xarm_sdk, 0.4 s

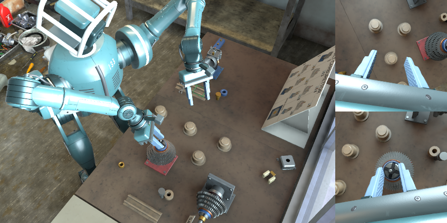R 446 34 142, 35 37 -86, 73 -68 1, 30. L 425 236 206, 40 -11 -91, -27 -96 -1, 57. Base. Camera 973 -361 1172, -47 39 -79, 63 78 0
right.set_servo_cartesian([445.9, 34.4, 141.8, 179.4, -30.9, 47.5])
right.set_gripper_position(233)
left.set_servo_cartesian([425.2, 236.3, 206.4, -179.5, -24.5, -16.1])
left.set_gripper_position(442)
base.move(0.0, 0.0, 0.0)

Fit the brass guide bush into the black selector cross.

right.set_servo_cartesian([445.8, 35.2, 142.3, 179.5, -30.8, 47.5])
right.set_gripper_position(306)
left.set_servo_cartesian([425.2, 236.5, 206.4, -179.6, -24.6, -16.0])
base.move(0.0, -0.1, 0.0)
